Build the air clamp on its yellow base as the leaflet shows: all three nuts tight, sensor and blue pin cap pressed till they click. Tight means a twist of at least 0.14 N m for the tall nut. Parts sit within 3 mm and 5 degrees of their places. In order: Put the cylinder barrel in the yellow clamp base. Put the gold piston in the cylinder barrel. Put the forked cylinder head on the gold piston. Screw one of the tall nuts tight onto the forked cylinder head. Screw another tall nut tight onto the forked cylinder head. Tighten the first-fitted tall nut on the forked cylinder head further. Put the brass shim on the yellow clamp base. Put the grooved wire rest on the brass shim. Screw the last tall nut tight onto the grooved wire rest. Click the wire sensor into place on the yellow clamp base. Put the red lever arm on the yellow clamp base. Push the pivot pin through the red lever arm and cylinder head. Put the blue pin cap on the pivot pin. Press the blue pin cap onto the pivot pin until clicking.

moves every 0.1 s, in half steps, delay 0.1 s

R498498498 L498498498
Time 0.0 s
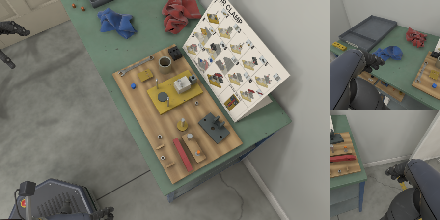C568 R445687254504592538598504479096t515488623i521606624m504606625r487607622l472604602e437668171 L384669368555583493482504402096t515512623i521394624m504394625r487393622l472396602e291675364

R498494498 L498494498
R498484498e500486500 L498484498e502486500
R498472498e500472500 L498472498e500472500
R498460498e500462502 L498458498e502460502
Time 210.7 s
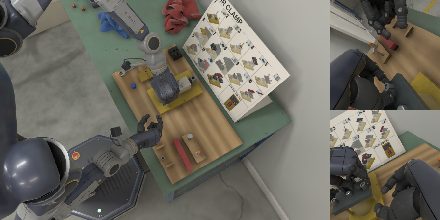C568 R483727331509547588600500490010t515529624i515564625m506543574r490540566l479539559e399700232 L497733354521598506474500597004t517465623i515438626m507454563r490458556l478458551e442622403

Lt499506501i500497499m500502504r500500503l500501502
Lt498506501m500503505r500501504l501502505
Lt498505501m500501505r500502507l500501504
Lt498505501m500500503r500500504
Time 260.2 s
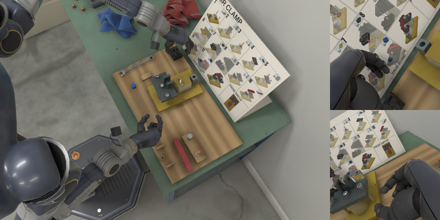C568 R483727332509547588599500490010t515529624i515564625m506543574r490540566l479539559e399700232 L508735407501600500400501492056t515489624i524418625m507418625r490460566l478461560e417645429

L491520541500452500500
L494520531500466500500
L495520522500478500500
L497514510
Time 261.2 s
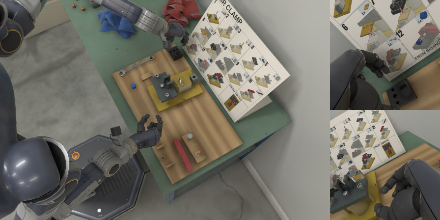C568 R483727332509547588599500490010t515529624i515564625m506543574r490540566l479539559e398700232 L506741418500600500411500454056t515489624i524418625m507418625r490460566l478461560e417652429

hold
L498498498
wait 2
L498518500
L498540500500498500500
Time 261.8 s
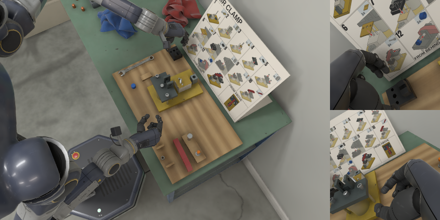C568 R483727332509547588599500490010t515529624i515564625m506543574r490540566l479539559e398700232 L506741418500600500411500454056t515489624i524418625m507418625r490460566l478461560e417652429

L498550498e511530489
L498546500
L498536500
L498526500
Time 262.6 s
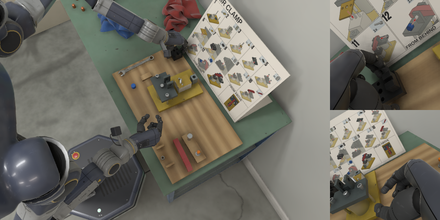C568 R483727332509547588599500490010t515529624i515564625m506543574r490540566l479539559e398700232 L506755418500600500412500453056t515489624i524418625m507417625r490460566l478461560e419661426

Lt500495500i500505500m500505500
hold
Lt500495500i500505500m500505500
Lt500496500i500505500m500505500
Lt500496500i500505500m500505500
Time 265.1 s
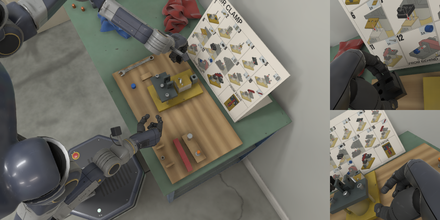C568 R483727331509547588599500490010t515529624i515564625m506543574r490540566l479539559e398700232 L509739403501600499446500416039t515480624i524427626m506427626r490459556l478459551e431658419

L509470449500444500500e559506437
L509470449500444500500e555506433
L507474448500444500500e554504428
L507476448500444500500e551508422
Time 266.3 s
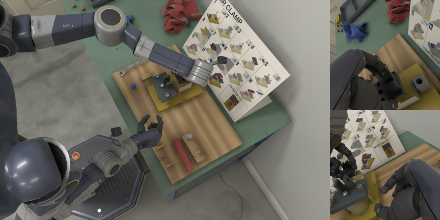C568 R483727331509547588599500490010t515529624i515564625m506543574r490540566l479539559e398700232 L514730376501600500542500409039t514480624i524427626m506427626r490457556l478459551e454661380

hold
hold
hold
L496496501
hold
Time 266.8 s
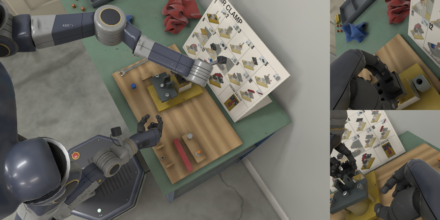C568 R483727331509547588600500490010t515529624i515564625m506543574r490540566l479539559e398700232 L514730377501600500542500409039t514480624i524427626m506427626r490457556l478459551e454661380

hold
hold
L498504502500498498500
L498512502
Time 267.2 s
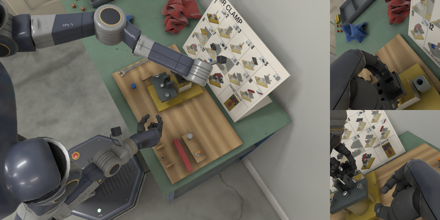C568 R483727331509547588599500490010t515529624i515564625m506543574r490540566l479539559e398700232 L513731377501600500542500409039t514480624i524427626m506427626r490457556l478459551e454661380

L498512502500498500500
L498508502
L498506500
L496504499
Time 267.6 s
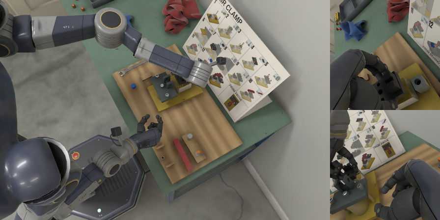C568 R483727331509547588599500490010t515529624i515564625m506543574r490540566l479539559e398700232 L514734377501600500543500410039t514480624i524427626m506427626r490457556l478459551e454663379

L496500499
hold
hold
L498510500
L498522500502500498500
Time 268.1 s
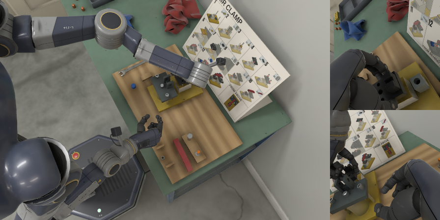C568 R483727331509547588599500490010t515529624i515564625m506543574r490540566l479539559e398700232 L514735377502600501543500410039t514480624i524427626m506427626r490457556l478459551e454663378

L496522499
L496514499
L498506500
hold
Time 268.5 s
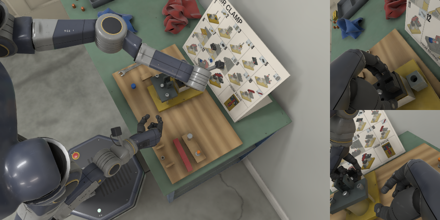C568 R483727331509547588599500490010t515529624i515564625m506543574r490540566l479539559e398700232 L514740377502600502543500410039t514480624i524427626m506427626r490457556l478459551e454666376

hold
hold
hold
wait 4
L496498501t502485497i499508498m500508497
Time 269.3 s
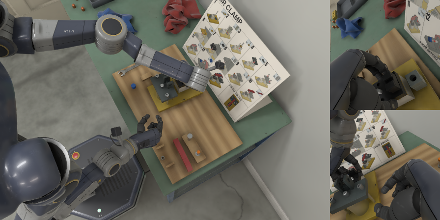C568 R483727331509547588599500490010t515529624i515564625m506543574r490540566l479539559e398700232 L514740377502600501543500410039t514480624i524427626m506427626r490457556l478459551e454666376

Lt500497500i500502500m500502500
Lt500501500i500499500m500499500
Lt500502500i500497500m500497500
Lt500503500i500496500m500496500
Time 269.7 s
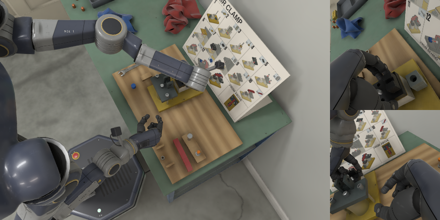C568 R483727331509547588599500490010t515529624i515564625m506543574r490540566l479539559e398700232 L514740377502600502543500410042t514483625i524426626m507426626r490457556l478459551e454666376

Lt500504500i500495500m500494500r500500501l500500501
Lt500504500i500495500r500500503
Lr500501503l501502505
Lt501501500r500502507l500501503
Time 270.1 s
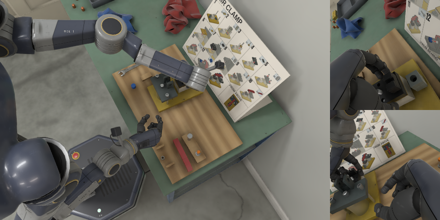C568 R483727331509547588599500490010t515529624i515564625m506543574r490540566l479539559e399700232 L514740377502600502543500410052t514487625i524420626m507420626r490457558l478459552e454666376

Lr500501504l501503504
Lr500500504l501502503
Lr500500502
Lr500500502
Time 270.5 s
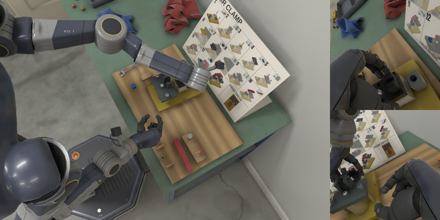C568 R483727331509547588599500490010t515529624i515564625m506543574r490540566l479539559e399700232 L514740377502600502543500410053t515487625i524419626m507419626r490459564l479462557e454666376

Lr500500502l500499501
Lr500500502
R498500498498500500500t500498500i500502500 L498494500r500501501l500499501
R502504486494500501500 L498480500r500501501l500500501
R506508472484500500500 L496466501498504498500l500500501
R509508463470498500500 L493460507497510496500
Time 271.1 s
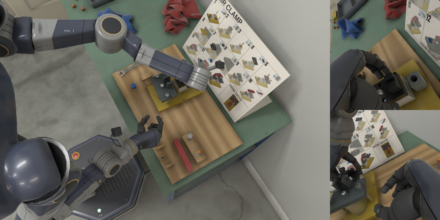C568 R484728330509549587600500490012t515528624i515565625m506543574r490540566l479539559e399700231 L514738377502600501543500410053t515487625i524419626m507419626r490460566l479461559e454666377

R511508459457496502500e542502475 L490462515493520491500e482474574
R511506461451496502500e546514488 L485472520490534487500e465476598
R511506465451498502500e539526507 L482480526486546482500e450484608
R510508467447498501500e541536526 L480486528483554478500e433490612
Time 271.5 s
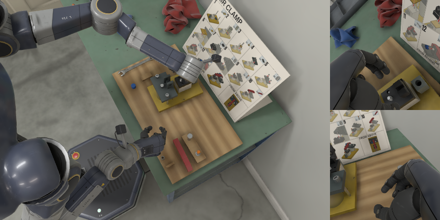C568 R486730320506572569600499493013t515527624i515566625m506543574r490540566l479539559e406700227 L513730380509600496528494404053t515487625i524419626m507419626r490460566l479461559e450661393

R510508467441496502500 L478486529481558475500e417494608
R511510465439496502500 L478488529481560475500e406496599
R513514465439496502500 L480492528481562475500e396504587
R512520467443496503500 L482494528479562475500e390514572
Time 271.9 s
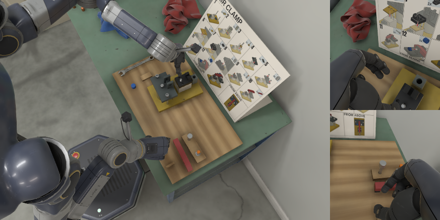C568 R489733311503594533600499496013t515527624i515566625m506543574r490540566l479539559e416709234 L509728385520595476482479404053t515487625i524419626m507419626r490460566l479461559e432659417

R510524469449496501500 L482494528479562475500e390514558
R507526475462498501500 L482494528481562473500e398512543
R504526482478498501500 L484496526481560475500e415506529
R501516490490498501500 L487494524483552478500e441504517
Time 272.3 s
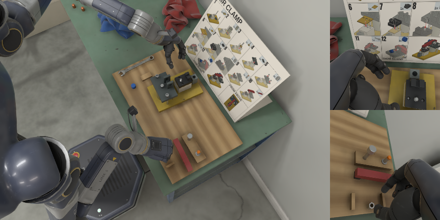C568 R491739303500600497600500499013t515527624i515566625m506543574r490540566l479539559e422715244 L505726391520586452436474428053t515487625i524419626m507419626r490460566l479461559e409661431

L491494523484544480500e455522506
L493496521486540482500e464546495
L493496523486542482500e472578480
L489496525486546480500e487596464
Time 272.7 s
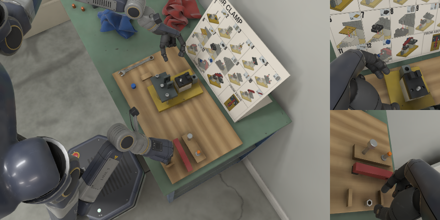C568 R492741302500600492600500499013t515527624i515566625m506543574r490540566l479539559e423715244 L503725396512577437412479458053t515487625i524419626m507419626r490460566l479461559e397666433

L485496524487550478500e509578463
L482496526485552478500e534542470
L484494530485548478500e551514480
L484490526490536483500
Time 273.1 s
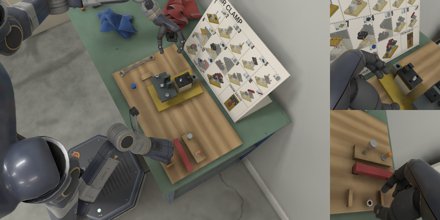C568 R492741302500600492600500499013t515527624i515566625m506543574r490540566l479539559e423715244 L500724402498568427401491495053t515487625i524419626m507419626r490460566l479461559e398682426

L485490520495522489500
R498500498 L491494511499510496500
hold
hold
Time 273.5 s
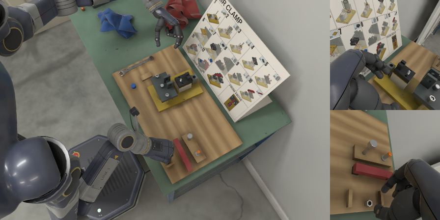C568 R492741302500600492600500499013t515527624i515566625m506543574r490540566l479539559e423715244 L497722407490564424401500513053t515487625i524419626m507419626r490460566l479461559e405681424

hold
L500498498500500500500
hold
R501500496 L498498498
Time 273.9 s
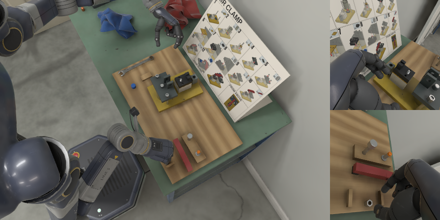C568 R492741302500600492600500499013t515527624i515566625m506543574r490540566l479539559e422715244 L497722407489564424401500514053t515487625i524419626m507419626r490460566l479461559e405681424

hold
hold
R498502498
R499520496500502500500
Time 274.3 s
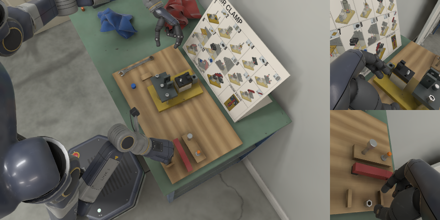C568 R492741302500600492600500499013t515527624i515566625m506543574r490540566l479539559e422715244 L497722407490564424401500514053t515487625i524419626m507419626r490460566l479461559e405681424

R499538494
R497546494
R497548494502502498500
R499540496
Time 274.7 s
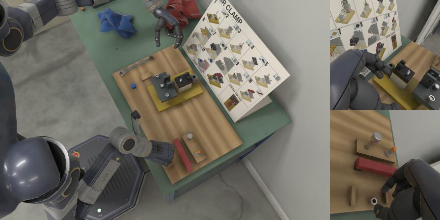C568 R492748301500600492600500499013t515527624i515566625m506543574r490540566l479539559e421714241 L497722407490564424401500514053t515487625i524419626m507419626r490460566l479461559e405681424

R498528498
R498514498500500500500
hold
hold
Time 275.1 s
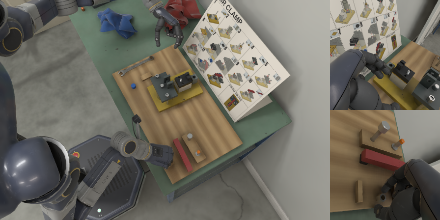C568 R492755301500600493600500498013t515527624i515566625m506543574r490540566l479539559e420713240 L497722407490564424401500514053t515487625i524419626m507419626r490460566l479461559e405681424

Rt500504500i500496500
hold
Rt500504500i500495500
Rt500504500i500495500
Ri501495500
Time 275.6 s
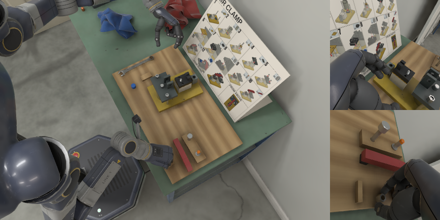C568 R492755301500600493600500498006t515531624i515562625m506543574r490540566l479539559e420713240 L497722407490564424401500514053t515487625i524419626m507419626r490460566l479461559e405681424

Rt500503500i501495500
Rt500504500i501495500
Rt500503499i500496498
Rt501510497i501490496m500500498r500500498l500500498
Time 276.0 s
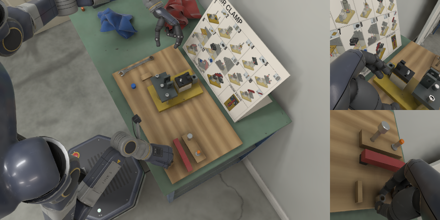C568 R492755301500600493600500498003t515533625i516558626m506543574r490540566l479539559e420713240 L497722407490564424401500514053t515487625i524419626m507419626r490460566l479461559e405681424

Rt502516494i503484493m500500497r500500497
Rl501500497
Rt502516494i503484494m500500497r500500497
Rm500500497r500500497l501500498
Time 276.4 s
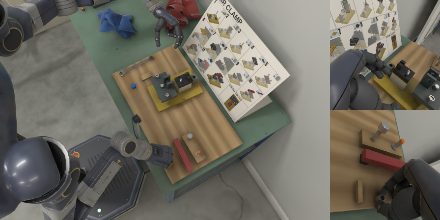C568 R492755301500600493600500498001t515535624i517557625m506543571r491540563l479539557e420713240 L497722407490564424401500514053t515487625i524419626m507419626r490460566l479461559e405681424

Rt502515495m500500497l500500498
Rm500500497r499500497l500500498
R500488498
R500470500m500500497r500500497l500501498
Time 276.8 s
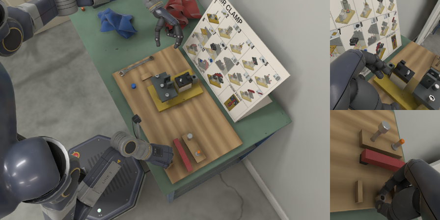C568 R492755301500600493600500498001t515535624i517557625m506544568r490540560l479539554e420713240 L497722407490564424401500514053t515487625i524419626m507419626r490460566l479461559e405681424

R499446504500496500500
R501424508500492500500m500500497r500501498l500501498
R502410516500484500500
R503410523500472500500
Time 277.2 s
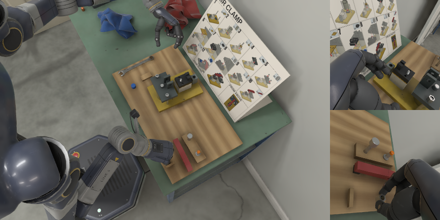C568 R492741302501600493600499502001t515535624i517557625m506544565r490540558l479540552e421714243 L497722407490564424401500514053t515487625i524419626m507419626r490460566l479461559e405681424

R506418529500462500500m500501499r500501499l500501499
R508432535500454500500
R508446543500446502500
R510458550500444502500t503516495m500501499r499501499
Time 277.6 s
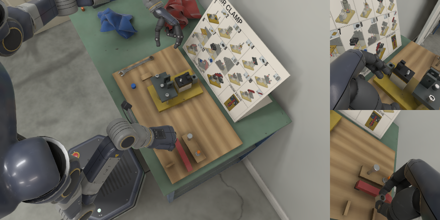C568 R494724310503600494594500533001t515535624i517557625m506544563r490541557l478541551e425718255 L497722407490564424401500514053t515487625i524419626m507419626r490460566l479461559e405681424

R511468552500442500500
R513476556500442500500
R513480558500442500500
R513484558500442500500
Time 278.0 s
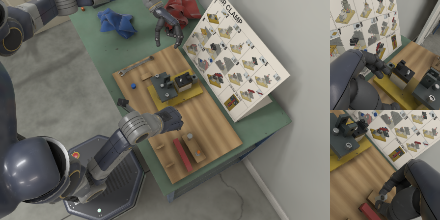C568 R497718323504600495571501570002t516535624i517557625m506545563r490542556l478542551e432720272 L497722407490564424401500514053t515487625i524419626m507419626r490460566l479461559e405681424

R515488558500442500500e537488573
R514492560500442500500e537482571
R512494562502442500500e542480562
R512496560502442500500e545478556
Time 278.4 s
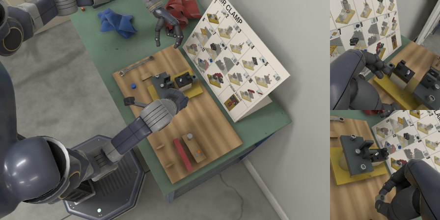C568 R501715337506600497533501594002t516535624i517557625m506545562r490542556l478542551e441717289 L497722407490564424401500514053t515487625i524419626m507419626r490460566l479461559e405681424

R515498558500444498500
R515498558500444498500
R515500558502442500500
R513504558502442502500
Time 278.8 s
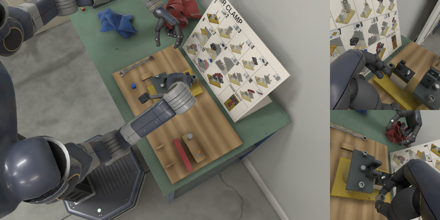C568 R504715351507600500489501599002t516535624i517557625m506545562r490542556l478542551e452712300 L497722407490564424401500514053t515487625i524419626m507419626r490460566l479461559e405681424

R513506556500442500500
R513510554500442500500
R513514552502440500500
R512520550502440500500
